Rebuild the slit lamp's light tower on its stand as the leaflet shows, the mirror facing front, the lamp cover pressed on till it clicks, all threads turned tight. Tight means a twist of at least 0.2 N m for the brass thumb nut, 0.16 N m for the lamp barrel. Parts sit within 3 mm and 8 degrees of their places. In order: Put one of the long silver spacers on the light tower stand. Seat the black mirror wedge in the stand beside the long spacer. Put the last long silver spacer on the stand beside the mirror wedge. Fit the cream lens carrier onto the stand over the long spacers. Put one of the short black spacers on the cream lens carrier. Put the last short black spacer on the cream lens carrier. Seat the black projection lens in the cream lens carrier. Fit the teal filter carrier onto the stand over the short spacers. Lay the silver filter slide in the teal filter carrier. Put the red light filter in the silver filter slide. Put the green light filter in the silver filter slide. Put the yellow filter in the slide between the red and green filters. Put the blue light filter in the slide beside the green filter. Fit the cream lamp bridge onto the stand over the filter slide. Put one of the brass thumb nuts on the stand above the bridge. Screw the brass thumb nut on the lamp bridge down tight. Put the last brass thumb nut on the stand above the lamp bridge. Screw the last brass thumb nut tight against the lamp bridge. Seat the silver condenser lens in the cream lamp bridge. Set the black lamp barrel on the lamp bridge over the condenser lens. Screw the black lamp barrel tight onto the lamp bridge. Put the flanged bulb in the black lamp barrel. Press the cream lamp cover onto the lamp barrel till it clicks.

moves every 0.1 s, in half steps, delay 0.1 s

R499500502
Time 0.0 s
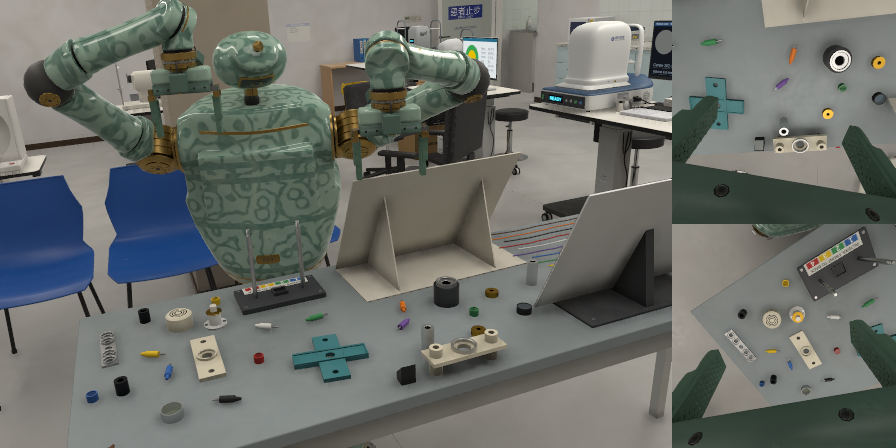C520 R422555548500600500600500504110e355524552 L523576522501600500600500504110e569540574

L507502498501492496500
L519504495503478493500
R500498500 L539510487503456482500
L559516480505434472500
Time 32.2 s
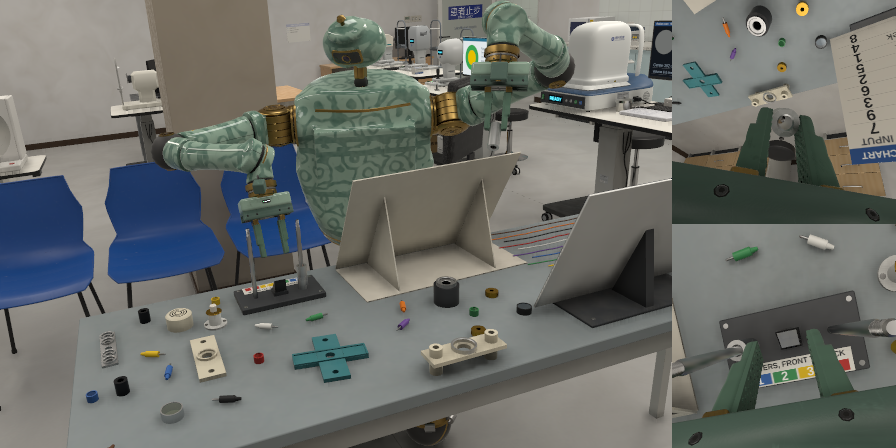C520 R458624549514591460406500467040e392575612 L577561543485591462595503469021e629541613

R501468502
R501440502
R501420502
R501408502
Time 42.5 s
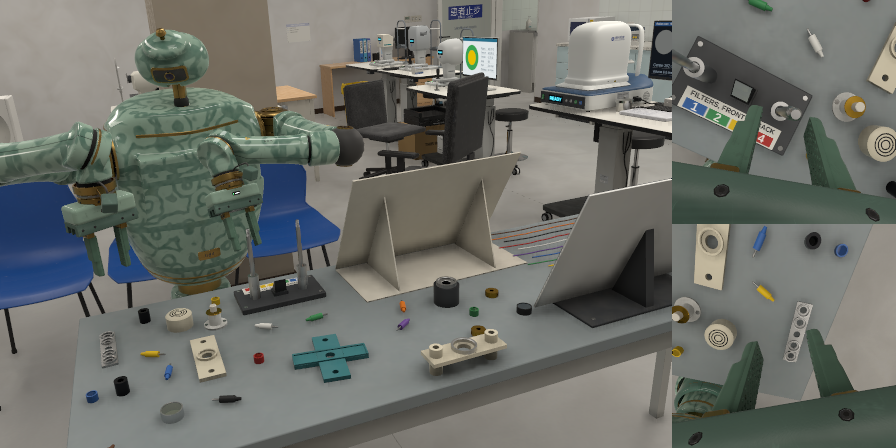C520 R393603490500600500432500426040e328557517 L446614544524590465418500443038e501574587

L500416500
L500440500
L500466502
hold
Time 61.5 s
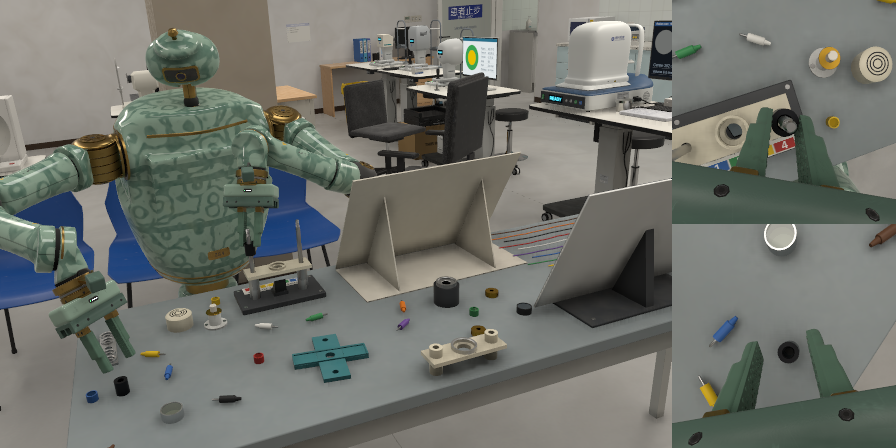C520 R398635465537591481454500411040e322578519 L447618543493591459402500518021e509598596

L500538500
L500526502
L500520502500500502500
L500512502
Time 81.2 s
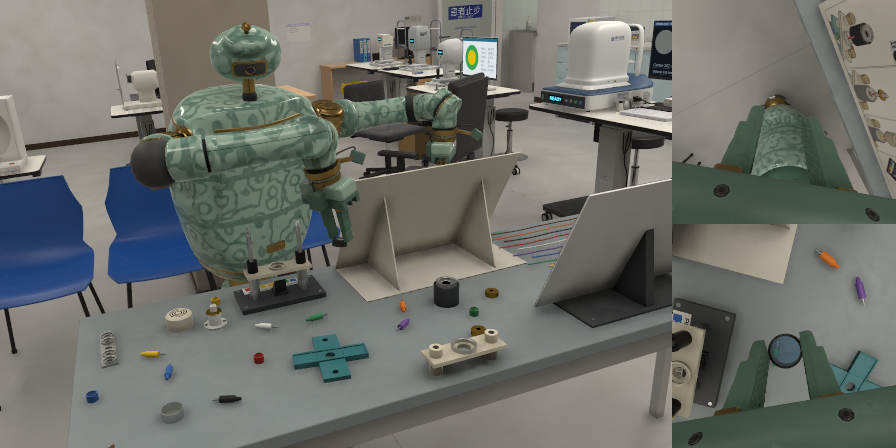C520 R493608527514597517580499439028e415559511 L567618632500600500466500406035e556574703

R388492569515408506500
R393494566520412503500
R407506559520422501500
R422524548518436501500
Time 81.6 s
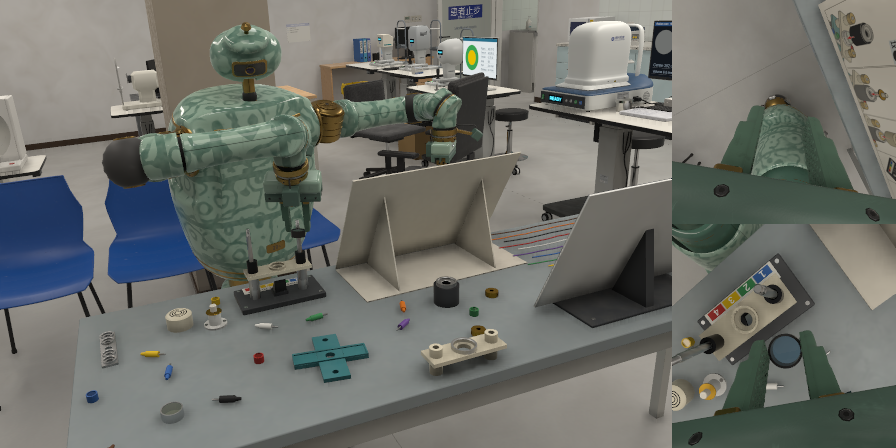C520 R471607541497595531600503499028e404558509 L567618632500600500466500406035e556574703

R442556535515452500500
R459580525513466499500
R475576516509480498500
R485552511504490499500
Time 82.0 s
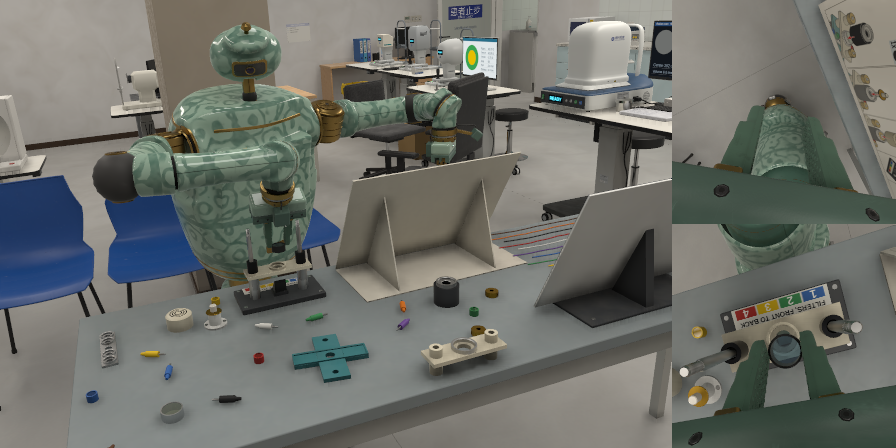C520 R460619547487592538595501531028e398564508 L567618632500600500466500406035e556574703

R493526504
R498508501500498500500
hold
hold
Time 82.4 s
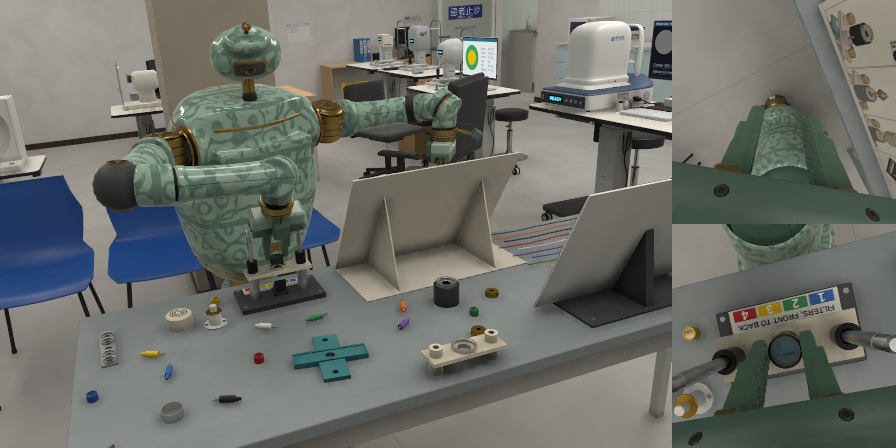C520 R459624548486591538594500534028e398568507 L567617632500600500466500406035e556574703

R500502500
R500508500500500498500
R498516500
R498520501
R500514502
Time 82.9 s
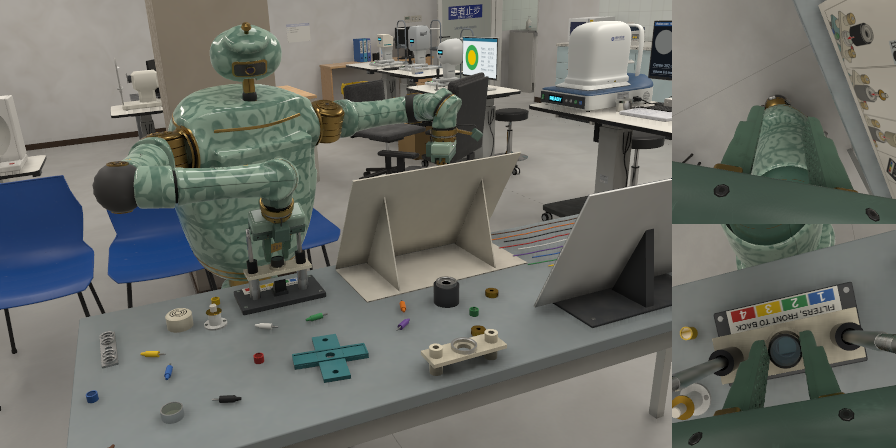C520 R459626548486591539594500534028e398569507 L567618632500600500466500406035e556574703

R500506500
hold
hold
R500504500498500500513
hold
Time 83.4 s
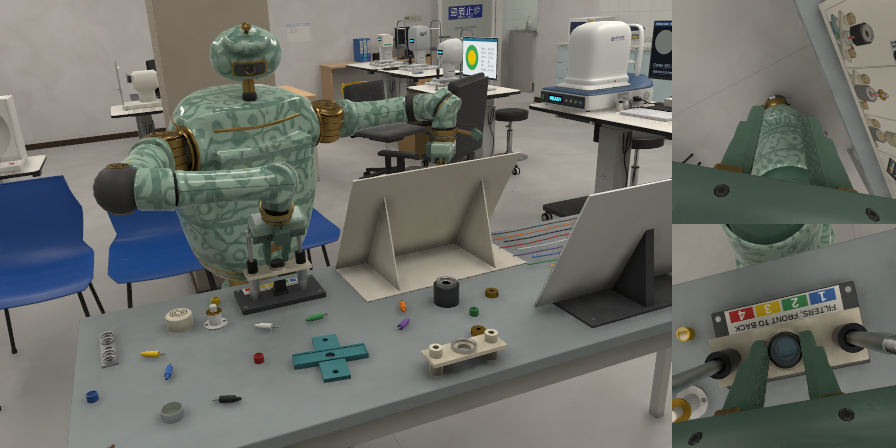C520 R459627548486591539594500534028e398569507 L567618632500600500466500406035e556574703

R500504500
hold
R499490498
R501474494
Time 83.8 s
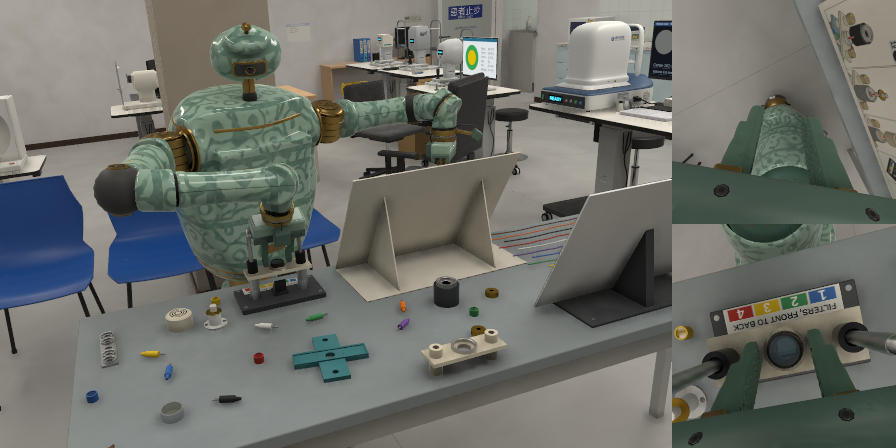C520 R459628548487591538594500534041e398570507 L567618632500600500466500406035e556574703

R502446492
R504412493
R501396494500502500514
R501400494500504502500
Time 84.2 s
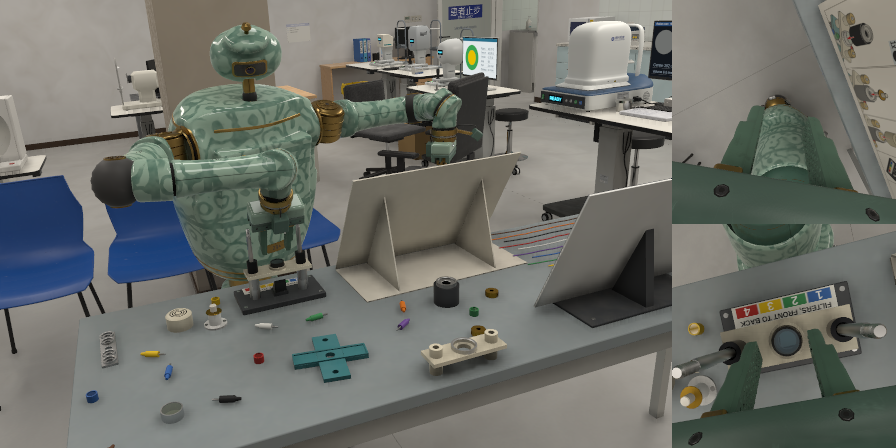C520 R459618547487592538594500534041e397564508 L567618632500600500466500406035e556574703

R504430483495512505500
R513468466489526510500
R521508439484544513500
R529538417480560515500
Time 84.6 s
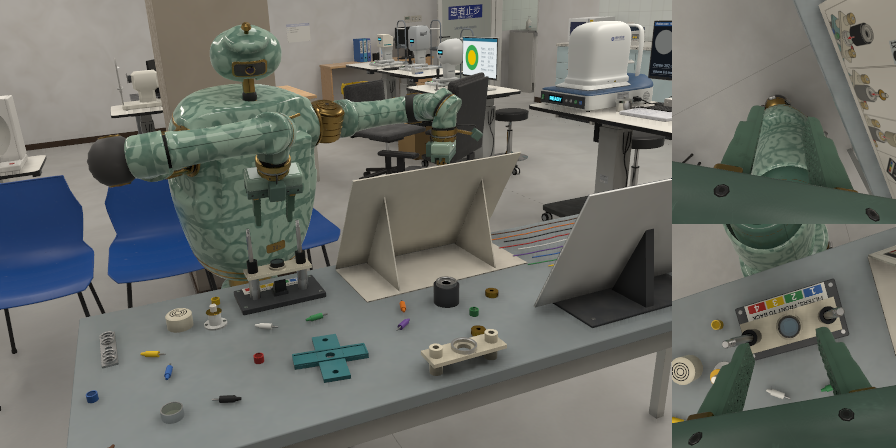C520 R461603543488593536597504524055e397556509 L567618632500600500466500406035e556574703

R533558401475572516500
R535564395471576515500
R536566391472580514500
R538564392473580510500
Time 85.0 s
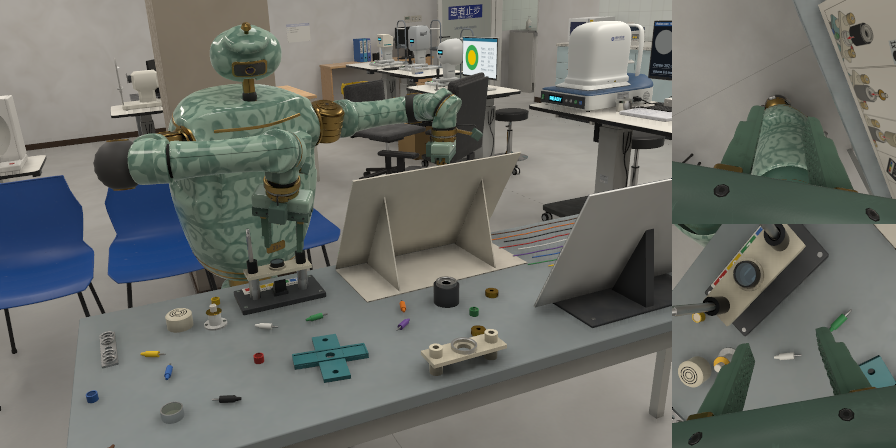C520 R467613524491596526596516475055e400559509 L567618632500600500466500406035e556574703

R536564391474580506500
R538564392474582504500
R535562395477580500500
R536560398478578498500
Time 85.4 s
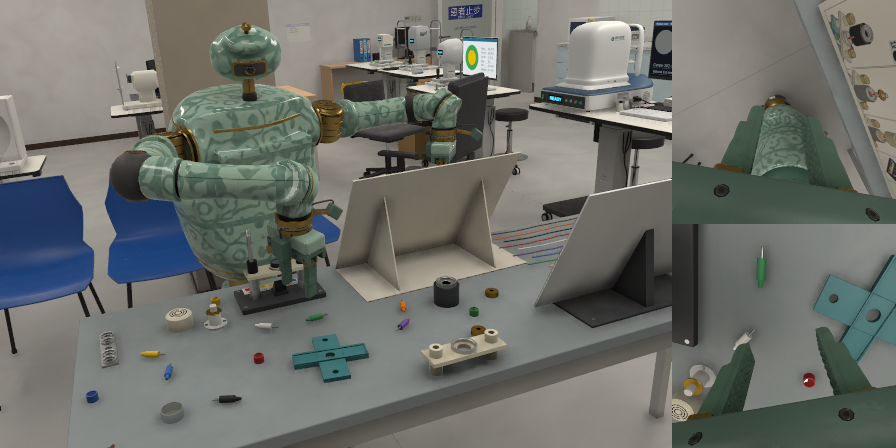C520 R475626501495599513565513425055e407565508 L567617632500600500466500406035e556574703

R530552413480566497500
R522538437484548496500
R511520464491528496500
R504508484
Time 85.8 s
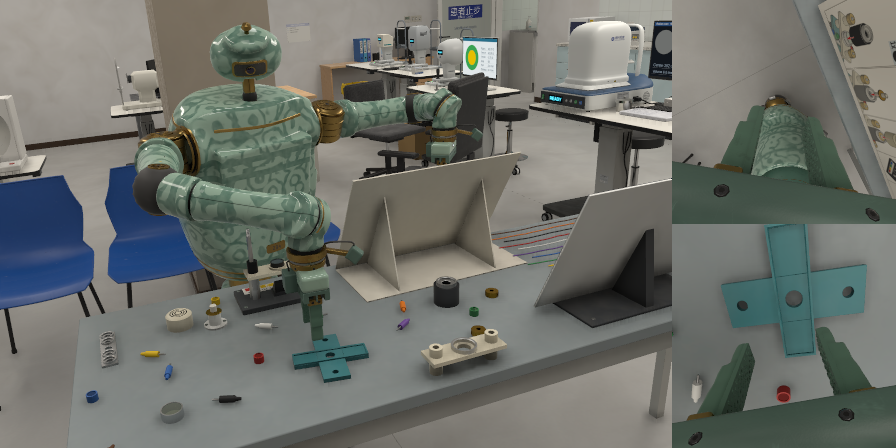C520 R480637484499600502524502403055e415572510 L567618632500600500466500406035e556574703

hold
R500500500498500500500
hold
hold
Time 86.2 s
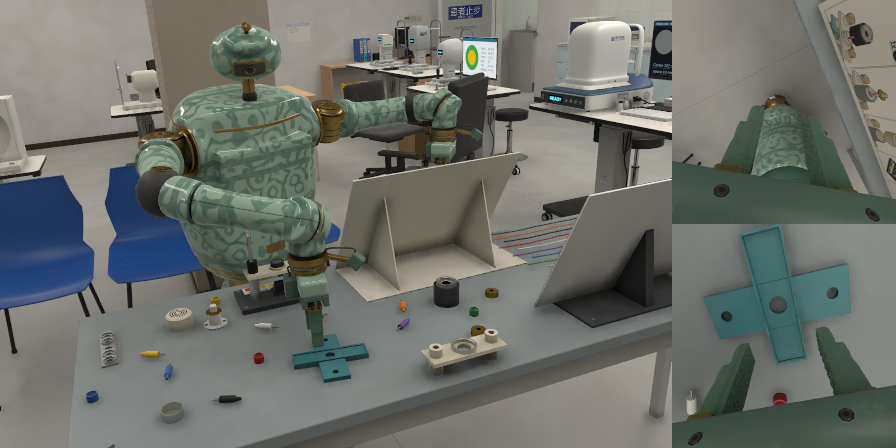C520 R481638482500600500518500402055e416573510 L567618632500600500466500406035e556574703

R494502500
R488508499
R484522498500502500500
R484534496
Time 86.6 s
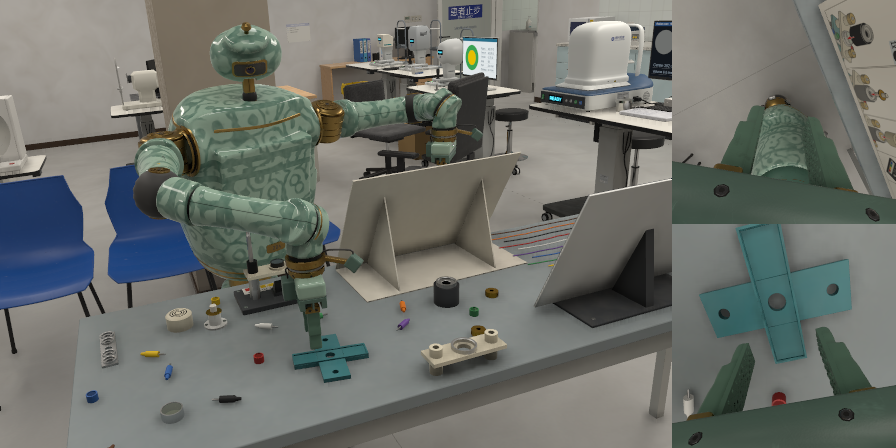C520 R479640482500600499518499402055e414573509 L567618632500600500466500406035e556574703

R490542498
R496540499
R500532502
R500518502
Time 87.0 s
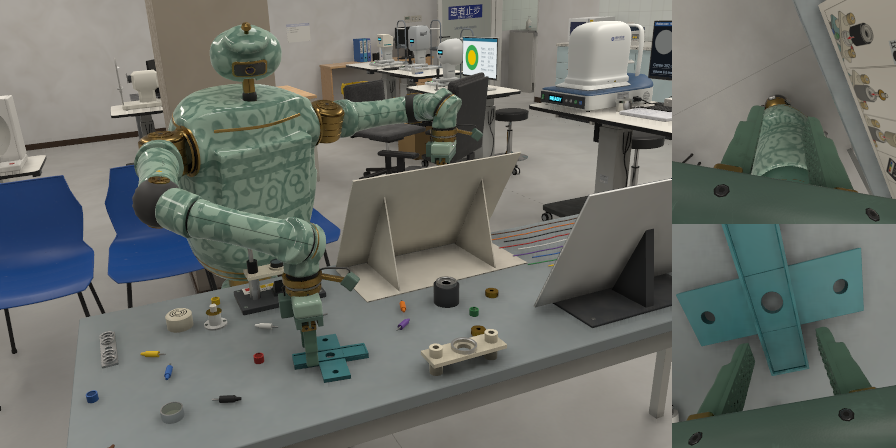C520 R478648481500600500517500402055e413577509 L567618632500600500466500406035e556574703

R500508502
hold
hold
R500498500500500500460
R500500500500500500460
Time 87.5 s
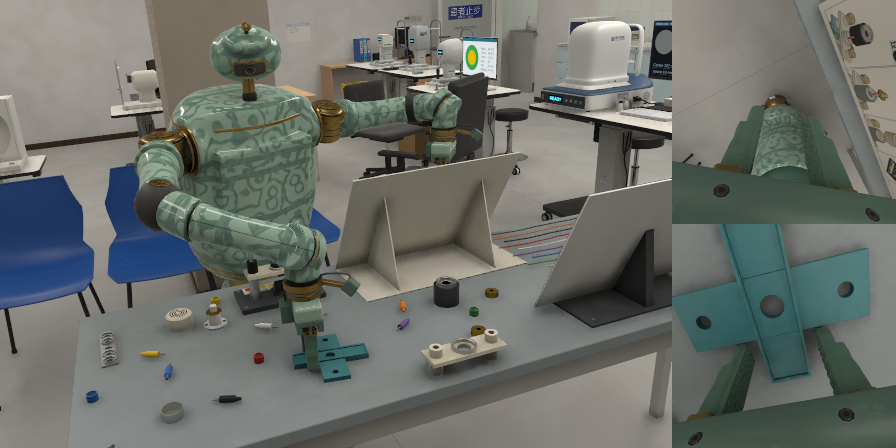C520 R478650481500600500517500402055e414579510 L567618632500600500466500406035e556574703

R498500500500500500460
R498500500500500500490
R498500500500500500490
R500500500500500500490
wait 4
R498482501
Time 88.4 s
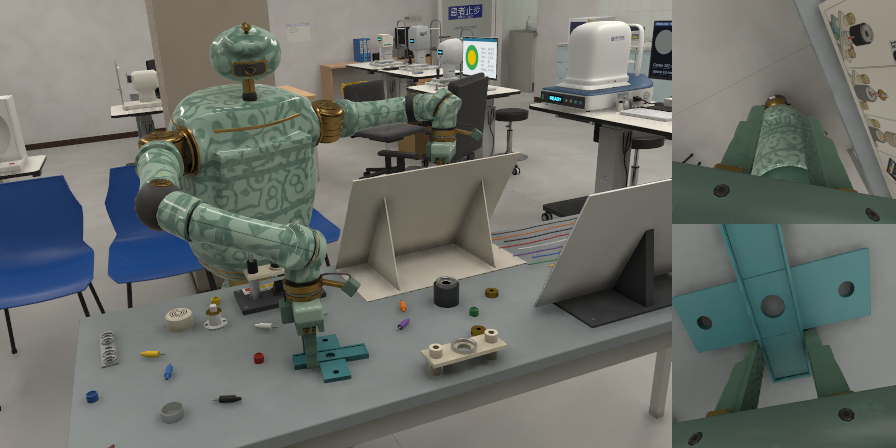C520 R478650481500600500517500402037e414579510 L567618632500600500466500406035e556574703

R497462505500496500500
R493432521500486500500
R488412540500474500500
R480404561500458500500
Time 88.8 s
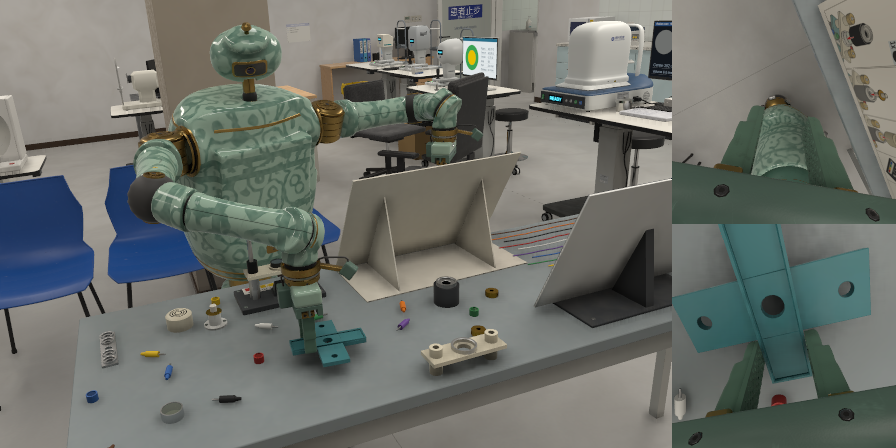C520 R477641484499600499524500403037e412575509 L567618632500600500466500406035e556574703

R476408579502444500500
R474410588502438500500
R471410590502438500500
R471410590502436500500
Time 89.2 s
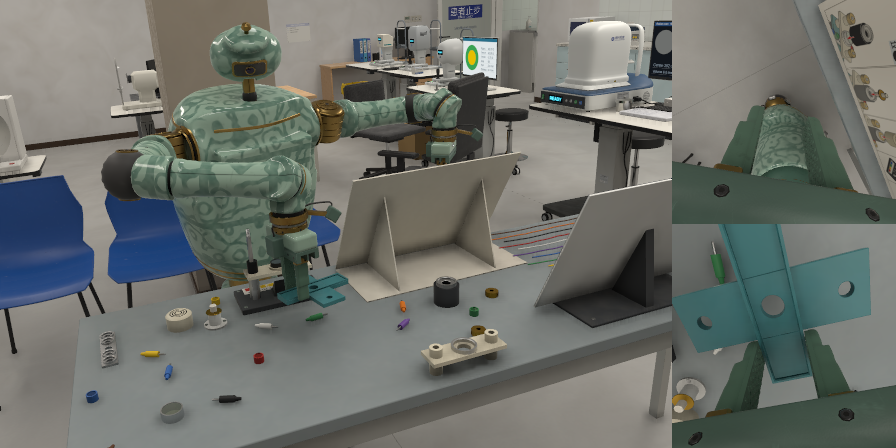C520 R473622499500600499560499420037e402563508 L567618632500600500466500406035e556574703

R473410590501436502500
R473414590501436502500
R473422592502434500500
R470446602502428500500
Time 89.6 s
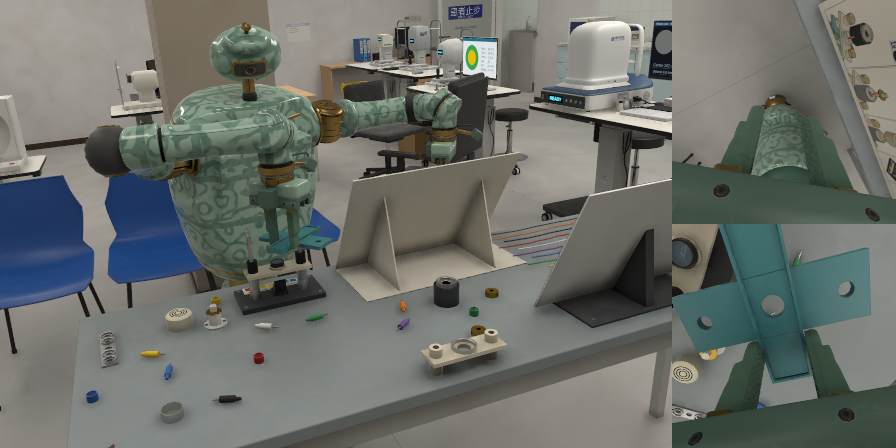C520 R467604517500600499589499454037e396552510 L567618632500600500466500406035e556574703

R468472611502420500500
R467496615501418502500
R466510609501422502500
R475518584502440500500
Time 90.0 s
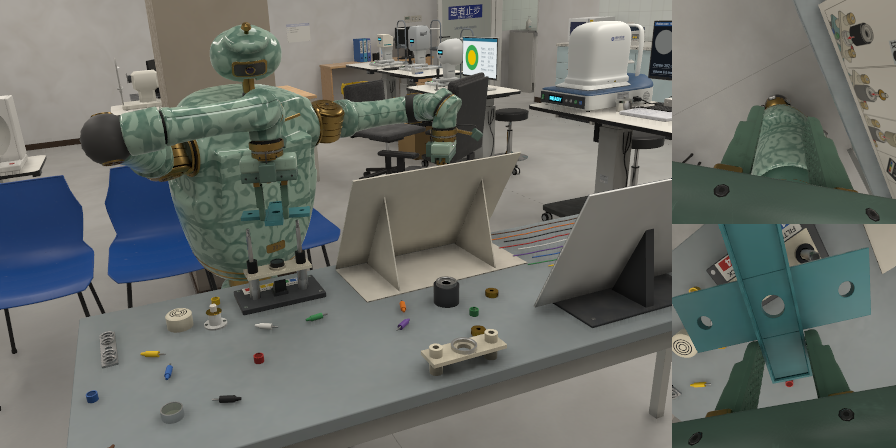C520 R461600539501600499600500509037e395547512 L567618632500600500466500406035e556574703

R482518555504460501500
R491510529504480501500
hold
hold
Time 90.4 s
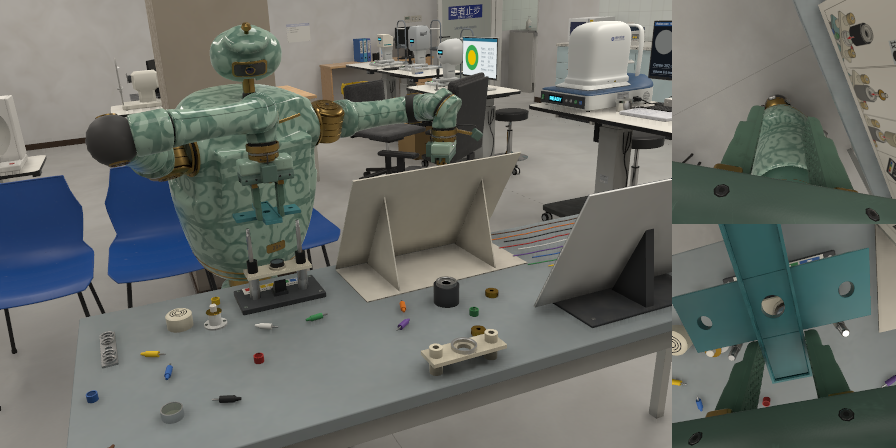C520 R458603549500600500594500533037e397548511 L567618632500600500466500406035e556574703

hold
R502498490
R507498479
R513498464
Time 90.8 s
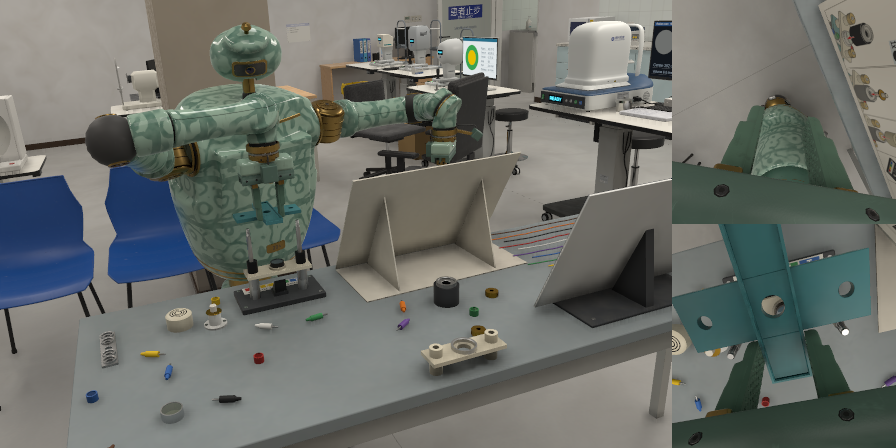C520 R459603548500600500594500533037e397548511 L567618632500600500466500406035e556574703

R518498453
R517498457
R512498470
R505500487
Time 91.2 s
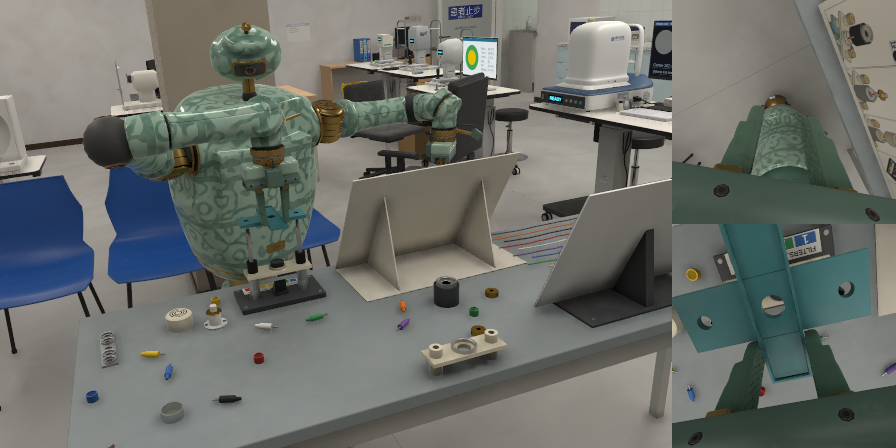C520 R462603539500600501594500533037e396548511 L567618632500600500466500406035e556574703

R500506498
R500514502
R500520502
R500526500
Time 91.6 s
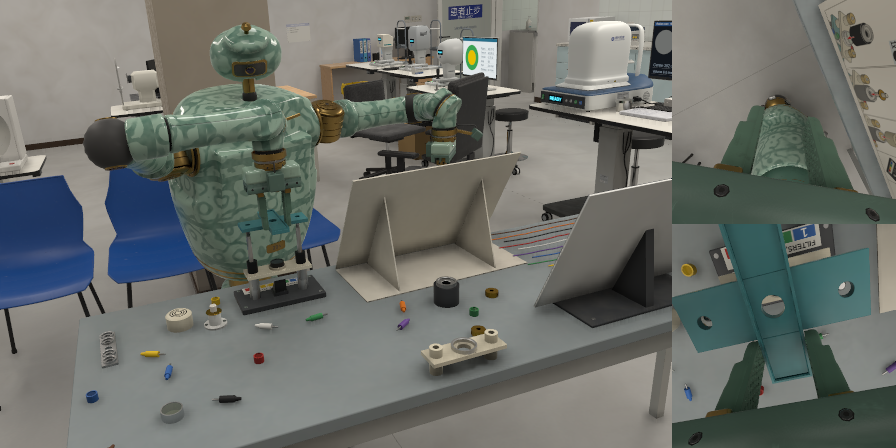C520 R462605538500600500594500533037e396549511 L567618632500600500466500406035e556574703

R498532500
R498550500
R498564500
R500560498
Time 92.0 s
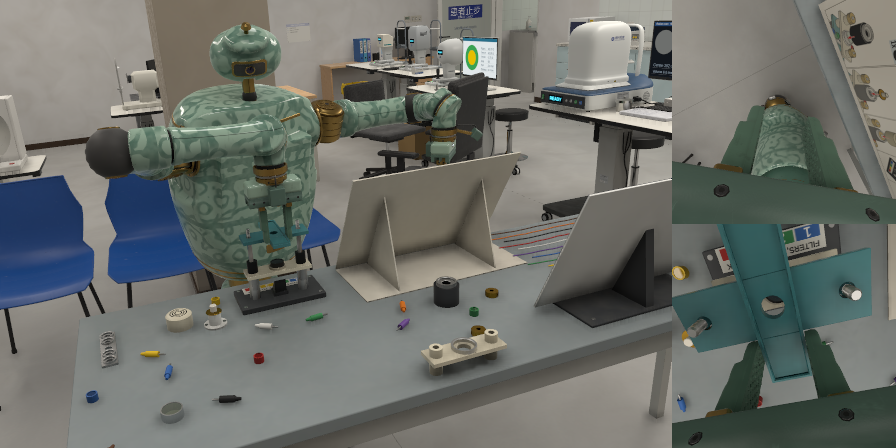C520 R462614539500600501594500533037e397553510 L567617632500600500466500406035e556574703

R500542498
R500526498
R500520498
hold
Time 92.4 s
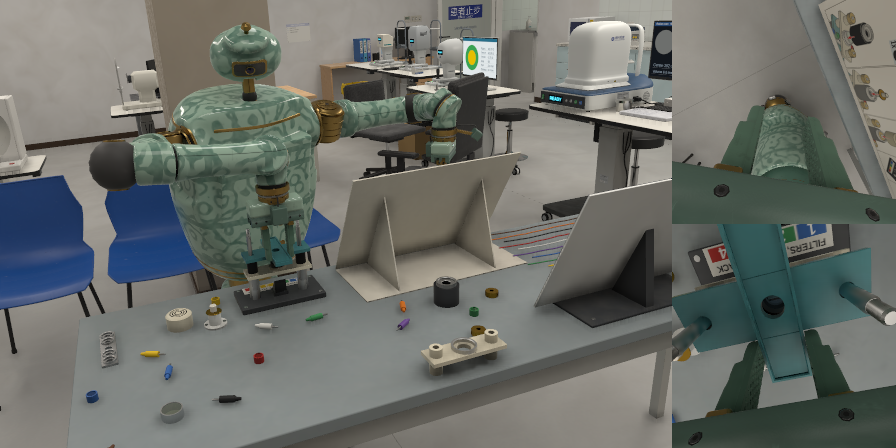C520 R462622539500600501594500533037e398558509 L567617632500600500466500406035e556574703

R500502498
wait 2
R500500498499500498513
hold
R500500498500502500500
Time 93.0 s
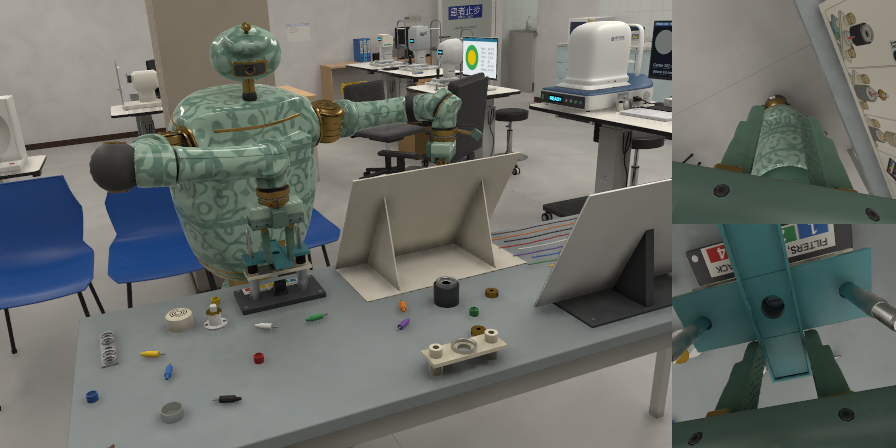C520 R462623539500600500594500533042e398559508 L567618632500600500466500406035e556574703

hold
R498488501
R496470501500502500500
R487460493500514500500
